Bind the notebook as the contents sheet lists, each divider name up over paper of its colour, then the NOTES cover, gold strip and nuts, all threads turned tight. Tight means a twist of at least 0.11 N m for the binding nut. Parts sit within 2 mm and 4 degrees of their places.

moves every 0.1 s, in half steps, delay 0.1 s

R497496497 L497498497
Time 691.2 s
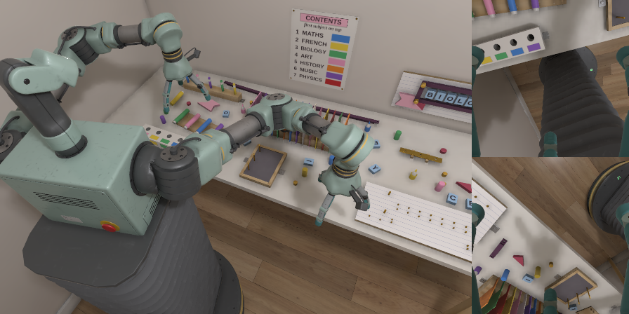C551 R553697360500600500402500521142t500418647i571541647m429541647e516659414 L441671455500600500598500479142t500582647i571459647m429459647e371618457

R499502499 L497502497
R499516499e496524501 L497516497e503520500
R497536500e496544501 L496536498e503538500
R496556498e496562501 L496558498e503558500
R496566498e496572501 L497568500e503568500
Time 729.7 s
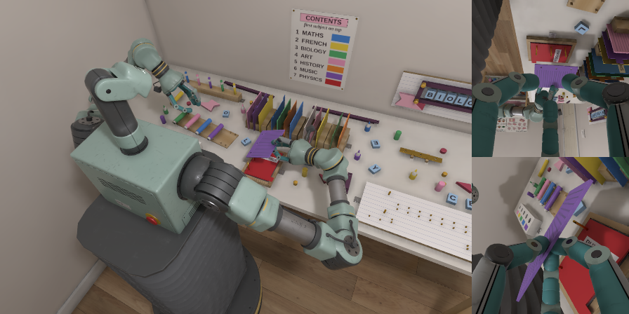C551 R517723435427523564522597490001t500490647i506505646m494505645e547713326 L445687462554582480493528596029t500523647i519489647m480489647e357679484

R488556484509500519500
R492546491
R496530496
hold
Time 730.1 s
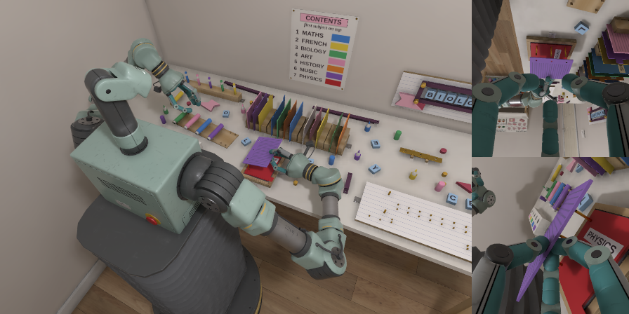C551 R515731432425512565512599496001t500490647i506505646m494505645e541719326 L445687462554582480493528596029t500523647i519489647m480489647e357679484

hold
hold
hold
hold
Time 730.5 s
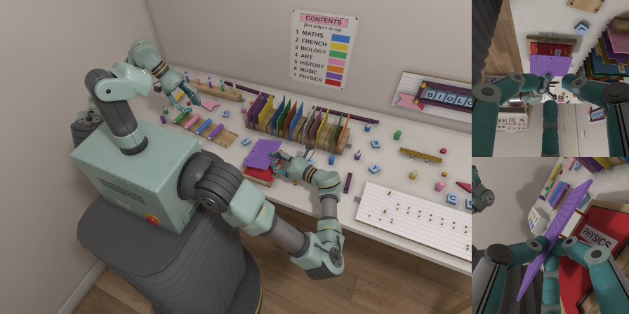C551 R515733432425512565512599496001t500490647i506505646m494505645e541719326 L445687462554582480493528596029t500523647i519489647m480489647e357679484

hold
hold
R497496500
hold
hold
R497498500
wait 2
R501502499501500501500
R503506497503498503500
R503510497
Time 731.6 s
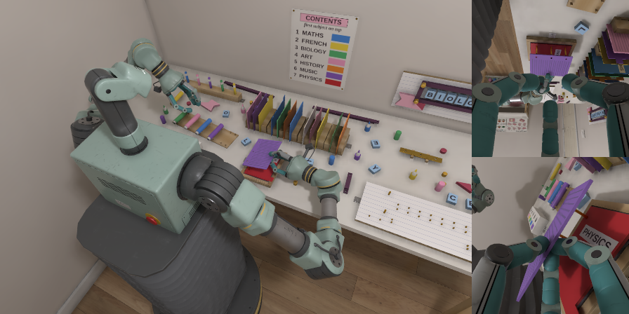C551 R515733433425511565511599496001t500490647i506505646m494505645e541720326 L445687462554582480493528596029t500523647i519489647m480489647e357679484

R501510499
R501510499
R499510499
R496514498
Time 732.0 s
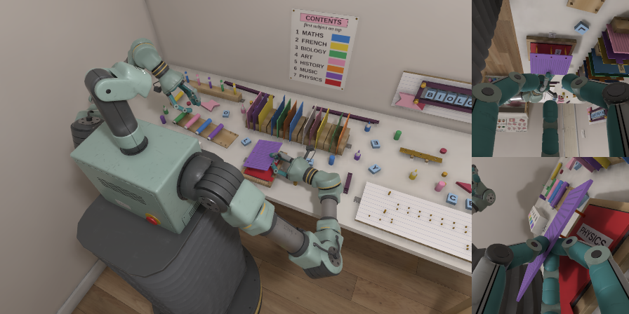C551 R515735433424510565510599497001t500490647i506505646m494505645e540721327 L445687462554582480493528596029t500523647i519489647m480489647e357679484

R494522500499500499500
R494524500
R496524501499500496500
hold
